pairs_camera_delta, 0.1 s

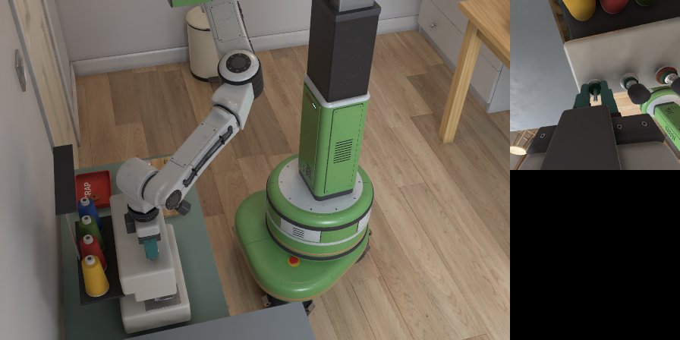R -243 182 1472, 0 73 69, -25 -66 70, 23. Base. Camera 2128, 0 -73 -69

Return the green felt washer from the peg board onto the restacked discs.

position x=+0 y=+0 z=+0 rotation rx=-0.1 ry=+0.0 rz=-0.1 grip=+15 | base forward=+0 left=+0 turn_left=+0.0
